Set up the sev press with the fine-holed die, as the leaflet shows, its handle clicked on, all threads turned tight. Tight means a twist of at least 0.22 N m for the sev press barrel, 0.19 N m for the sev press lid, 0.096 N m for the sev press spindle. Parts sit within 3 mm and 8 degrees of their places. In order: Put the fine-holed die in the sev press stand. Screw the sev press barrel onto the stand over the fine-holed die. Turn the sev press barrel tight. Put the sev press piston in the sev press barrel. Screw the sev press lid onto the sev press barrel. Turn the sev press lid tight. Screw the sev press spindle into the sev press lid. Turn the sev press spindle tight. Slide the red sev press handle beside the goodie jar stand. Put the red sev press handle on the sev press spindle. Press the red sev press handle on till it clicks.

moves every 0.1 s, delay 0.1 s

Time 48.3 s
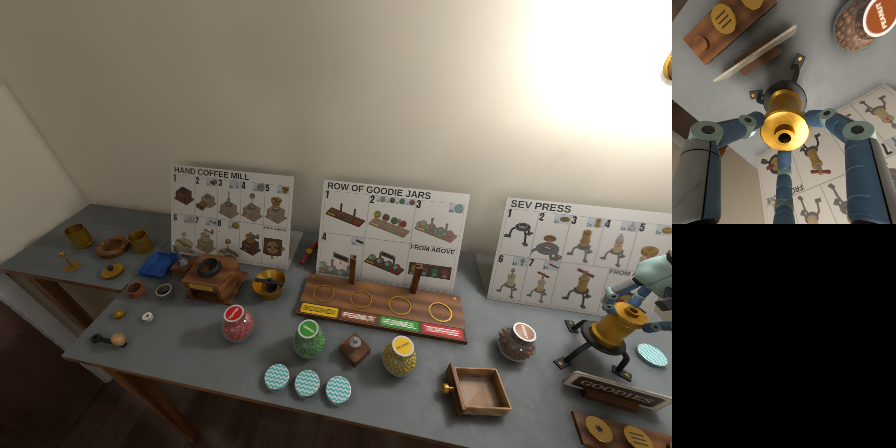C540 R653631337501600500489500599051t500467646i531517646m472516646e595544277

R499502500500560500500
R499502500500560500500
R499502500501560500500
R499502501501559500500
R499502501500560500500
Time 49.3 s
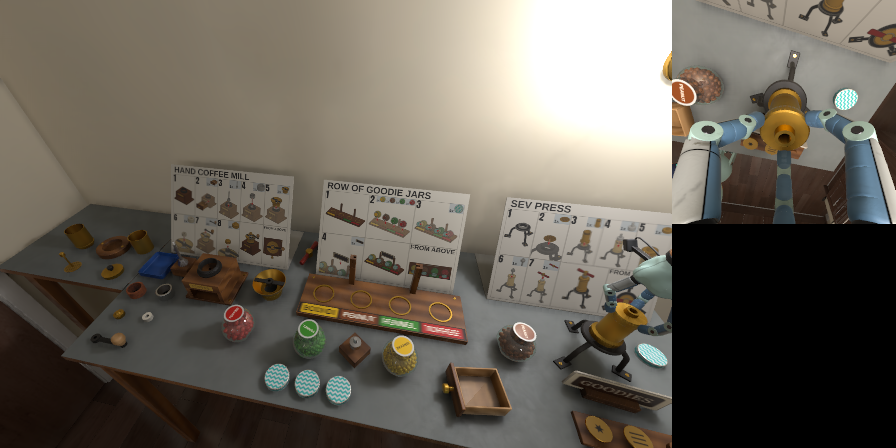C540 R653631337500600500584500446051t500467646i530517646m472516646e596545277

R500502501500559499500
R500502501500559499500
R500502501499559499500
R500502501499560499500
R500502501499556499500
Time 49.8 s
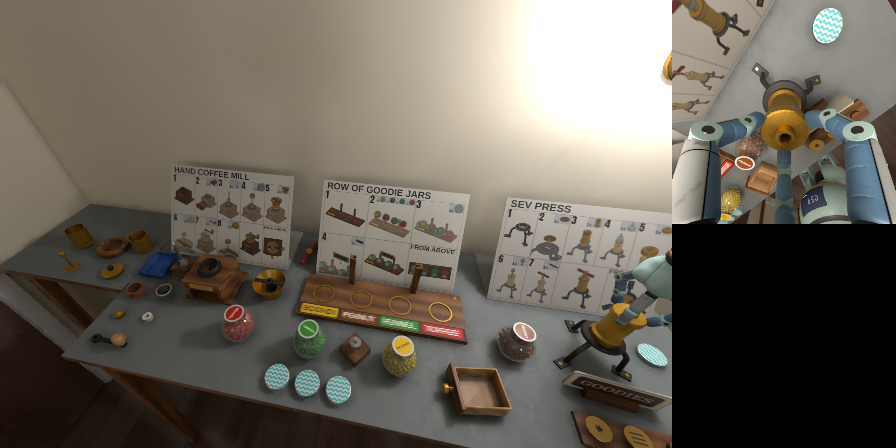C540 R653631337500600500488500401051t500467646i530517646m472516646e596545277

R500502501499535500500
R500502501499512500500
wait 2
Rt500511497i486491495m512492495
R500501500t500501500i499500500m501500500
R500502500499495500500t500498500i502501500m498501500
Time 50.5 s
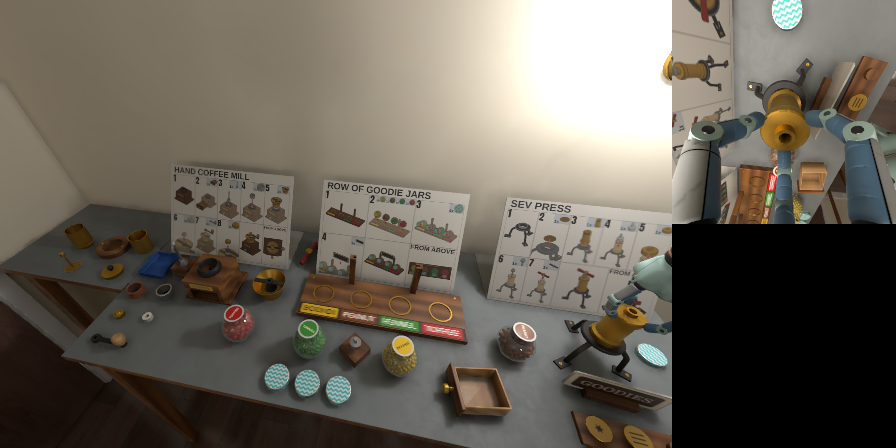C540 R653632337500600500449500414051t500467646i531517646m472517646e596545277

R500503500499487500500t500496500i503502500m497502500
R501502500500470500500t500494500i505502500m494503500
R501501500500454501500t500494500m493504500
R500500499500447501500t500496500i502501500m496502500
R500500500500447501500
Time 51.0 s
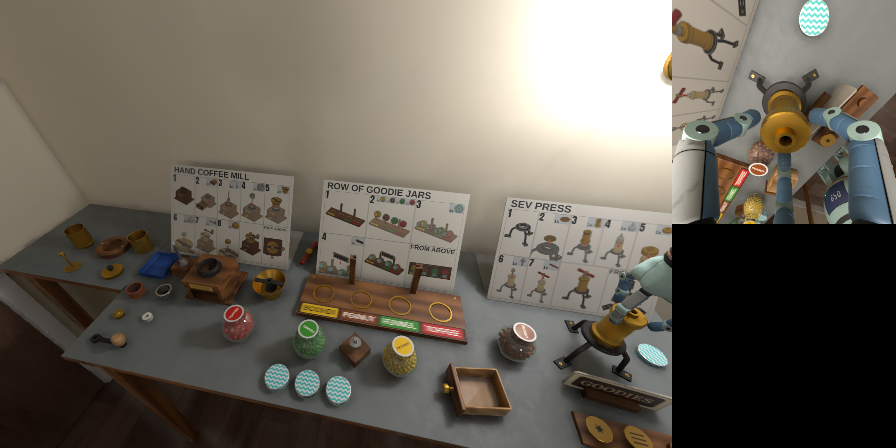C540 R653632337500600500490500401064t500461646i536520647m466520646e596545277

R500500500500446500500
R500500500501446500500
R500500500501447501500
R500500499500447501500
R500500500500447501500
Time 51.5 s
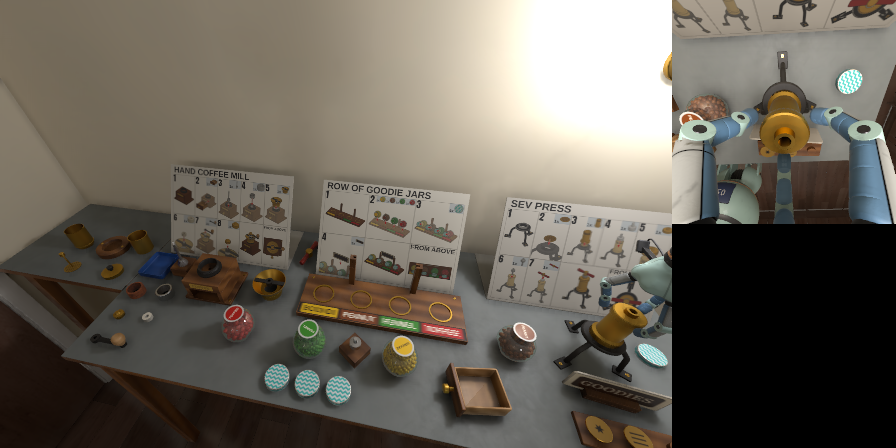C540 R653632337500600500580500439067t500459646i536521647m464521646e596545277

R500500500500446500500
R500501500500446500500
R500500500500446501500
R500500500500446501500
R500500500500447500500
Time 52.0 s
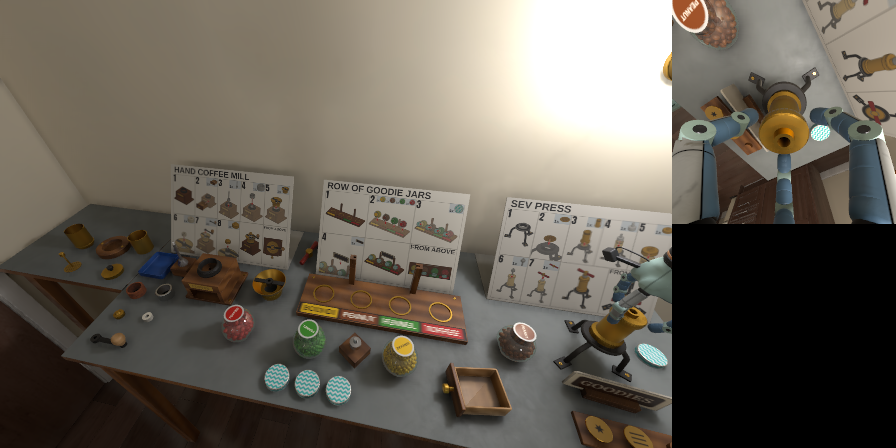C540 R653632337500600500593500536067t500459646i536521647m464521646e596545277

R500500500500447500500
R500500500500447501500
R500500500500447501500
R500500500500446501500t500504500i496497500m504497500
R500500500500447500500
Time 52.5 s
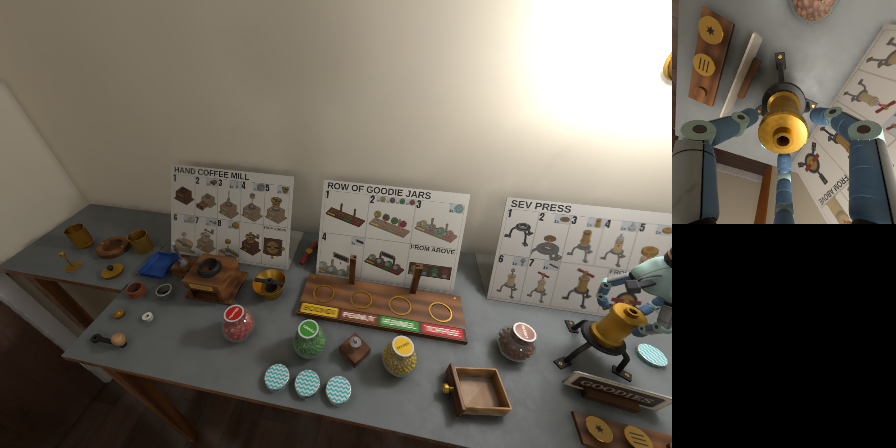C540 R653632337500600500519500598067t500459646i536521647m464521646e596545277

R500500500500450500500t500504500i496498500
R500500500500461500500t500504500i495498500m504498500
R500500500500473500500t500504500i495498500m504498500
R500500500500487500500t500499500i495497500m504498500
R500500500500496500500t500503500i495496499m504498499
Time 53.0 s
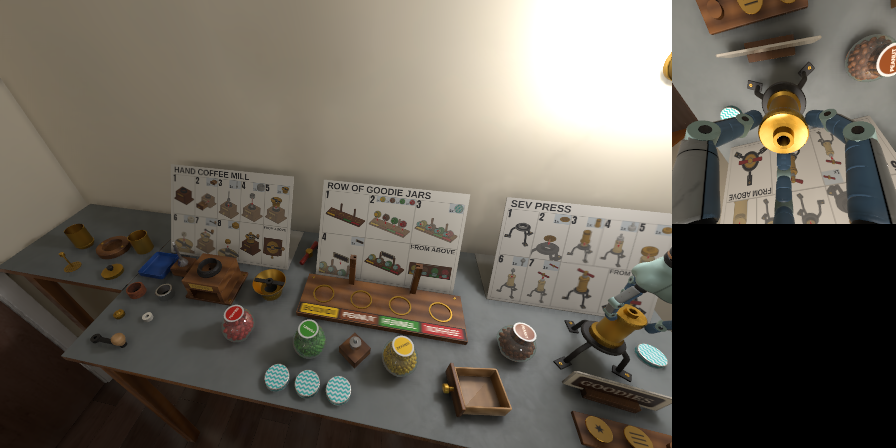C540 R653632337501600500442500581055t500464646i530518647m469517646e596545277

Rt500512497i485490494m515492495
Rt500521493i476485488m524487489
R500500500500504500500t500522492i473483487m527485488
R500500500500523500500i474483487
R500500500500543500500
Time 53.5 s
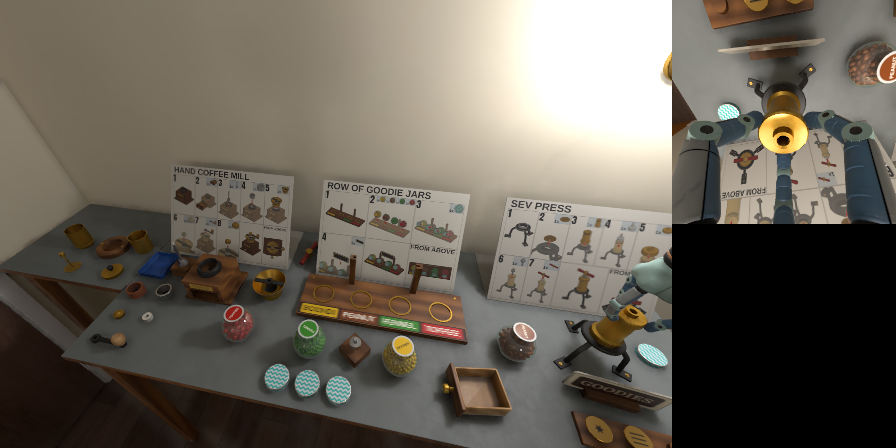C540 R653632337501600500441500581051t500465646i529517646m471517646e596545277

R500500500500553500500m525485488
R500500499500554500500
R500500499500554499500
R500500499499554499500
R500500499499553500500
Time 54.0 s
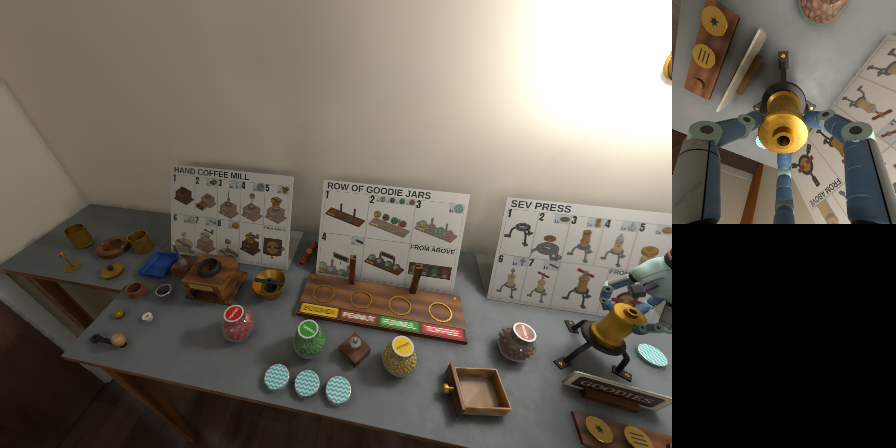C540 R653633337500600500530500595051t500466646i529517646m472517646e596545276

R499500499500554500500
R499500499500555499500
R499500500500555499500
R499500500500554500500
R499500500500555500500
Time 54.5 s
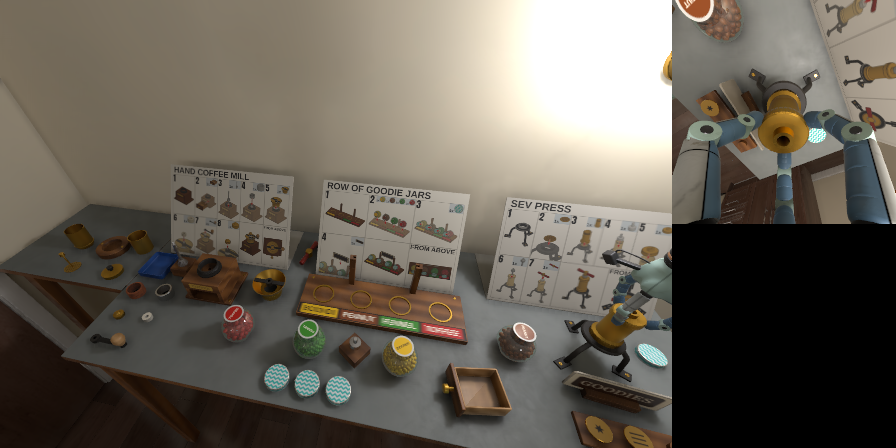C540 R653633337501600500597499525051t500466646i529517646m472517646e596545277

R499500500499554500500m524484488
R499499500499553499500
R499500500500554499500
R499500500500552499500
R499499500500543500500
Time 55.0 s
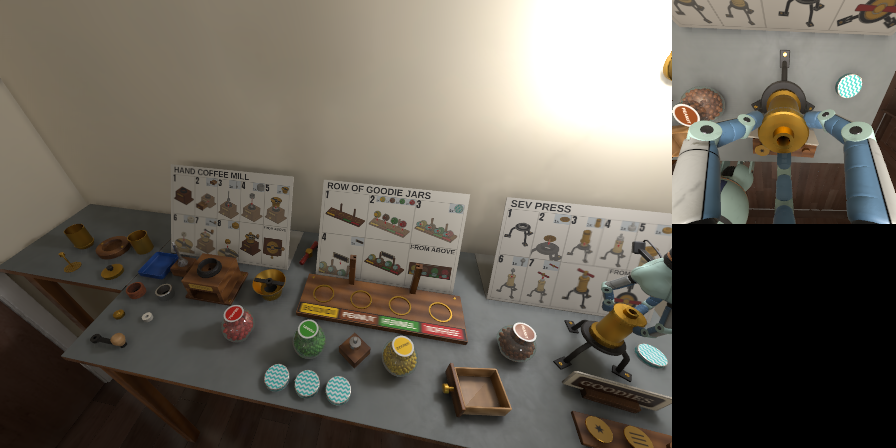C540 R653633336500600500571500430051t500466646i529517646m472517646e596545277

R499500501500532500500
R499499501500527500500
R499499501500526500500m523482488
R500500501500526500500i472486487m521480488
R500499501500526500500
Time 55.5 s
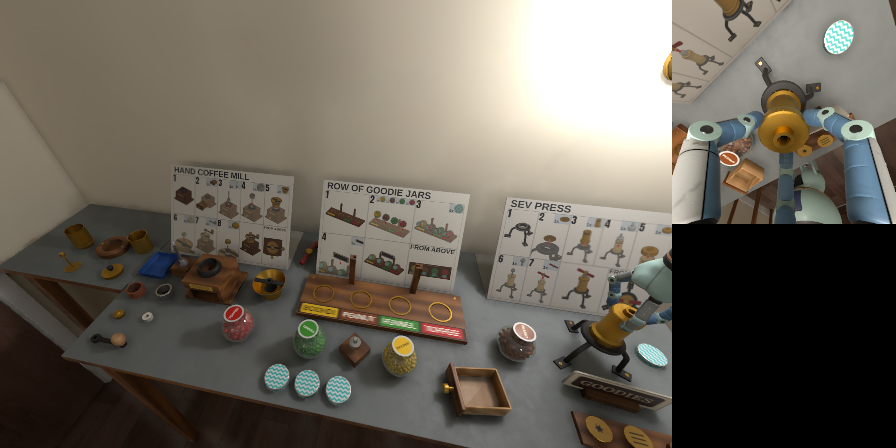C540 R653633336500600500515500401051t500466646i531515646m474519646e596545277

R500499501500520500500i471488487
R500500501500513500500i470490487m519477488
R500500500500494500500t500521492i468493487m517473488
Ri469495488m516471488
hold
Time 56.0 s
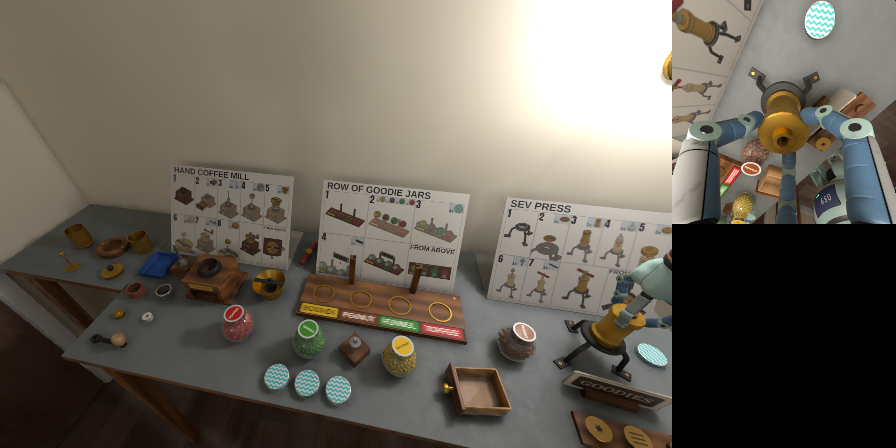C540 R653633337500600500493500400051t500466646i530512646m474521646e596545277

hold
Ri472494489m520473487
Rt500511497i486496496m513488495
R497499501t500501500i499500500m501500500
Rt500498500i502501500m498501500
R497500501t500496500i502502500m496501500
Rt500492500i506506500m492501500
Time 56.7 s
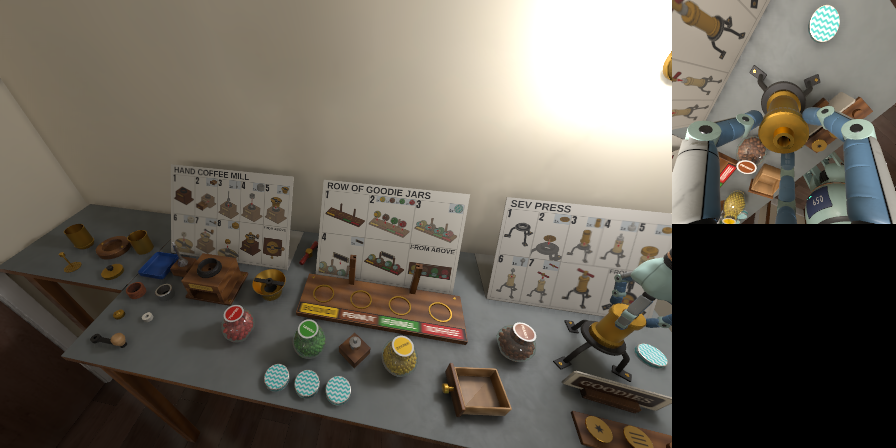C540 R653633337500600500495500400056t500464646i533514647m471522646e596545277

Rt500494500i505507499m492501500
Ri505508499
Ri502504500m497500500
Ri500501500
R500494500i499499501
